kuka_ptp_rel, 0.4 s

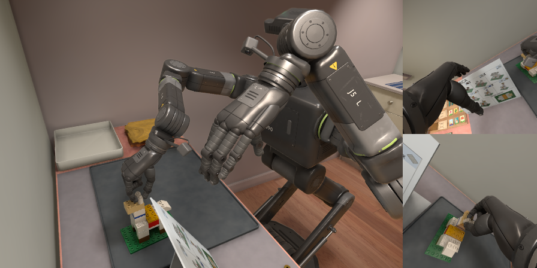R joints 113 12 -103 80 70 -70 74, 616 6 161, 2 1 -100, 100 -1 2, 2, tips 15 36 124, 15 61 125, 7 45 63, -10 43 56, -22 42 51. L joints 111 43 -52 90 71 -111 38, 524 259 397, 0 0 -100, -100 0 0, 96, tips 15 12 123, 21 -106 124, 4 -106 125, -13 -107 122, -28 -104 102. Torso joints 206. Base. Camera 782 546 656, -48 -73 -48, -84 54 2

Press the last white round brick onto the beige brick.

R: PTP_REL {A1 1.24, A2 -0.20, A3 -0.66, A4 -0.22, A5 1.24, A6 0.30, A7 -0.20}
R: GRIP(0.0)
R: SET_thumb({thumb_x -1.3, thumb_y -7.1, thumb_z 2.7})
R: SET_index({index_x -1.8, index_y 6.0, index_z 3.2})
L: PTP_REL {A1 0.39, A2 -0.17, A3 0.04, A4 -0.33, A5 0.00, A6 -0.18, A7 -0.14}
SET_torso({t1 -2.0})
